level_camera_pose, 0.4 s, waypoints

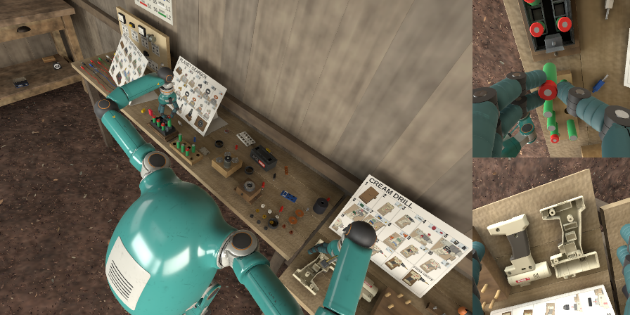R 399 852 338, 0 100 0, -52 0 86, 126, tips 0 -75 146, 12 74 147, -12 74 147. L -242 915 1113, 1 100 -1, 84 0 54, 8, tips 0 13 145, 12 -13 146, -12 -13 147. Base. Camera 1075, 8 73 68, 99 -11 0
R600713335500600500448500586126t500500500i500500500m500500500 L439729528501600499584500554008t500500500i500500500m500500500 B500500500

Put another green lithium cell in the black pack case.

R600713335500600500447500585126 L429730548500600500571500570000t500492497i500506498m500507498
